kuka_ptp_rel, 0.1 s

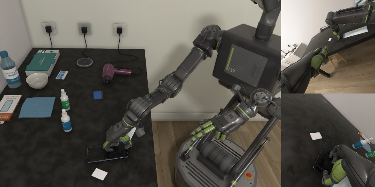R joints 52 1 -22 59 -4 -84 47, 661 -157 9, -5 7 -100, 87 -49 -8, 28, tips 15 16 112, 16 74 110, 6 44 74, -9 40 66, -22 39 59. L joints 80 52 -83 140 44 -74 70, 397 101 126, 12 -8 -99, -92 37 -14, 30, tips 55 -104 74, 27 -143 97, 5 -154 102, -10 -38 59, -24 -37 55. Torso joints 303. Camera 1026 374 811, -53 -59 -61, -76 65 3

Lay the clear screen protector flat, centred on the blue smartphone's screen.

R: PTP_REL {A1 0.05, A2 -0.01, A3 0.01, A4 -0.13, A5 0.01, A6 0.07, A7 -0.01}
R: GRIP(43.4)
R: SET_index({index_x -0.3, index_y 1.6, index_z 0.6})
L: PTP_REL {A1 0.00, A2 -0.03, A3 -0.01, A4 -0.06, A5 0.02, A6 0.01, A7 -0.02}
L: GRIP(29.9)
